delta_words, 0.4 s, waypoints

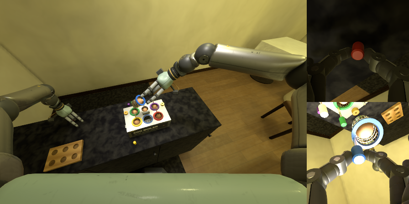R -21 406 396, -72 69 -4, -20 -27 -94, 11, tips 0 -15 143, 23 77 145, 0 14 146, -23 78 145. L -625 707 394, 1 100 0, -85 1 53, 13, tips 0 16 145, 23 -79 145, 0 -15 146, -23 -78 145. Base. Head 0 52. Camera 1614, 0 79 62, 100 0 0

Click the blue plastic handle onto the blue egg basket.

R right 5 away 12 tipaway 4 tipleft 27 close 11t500530483i500500500m500452464r500500500 L right 1 close 13t500487495i500500499m500520491r500500500 B500500500 E500500
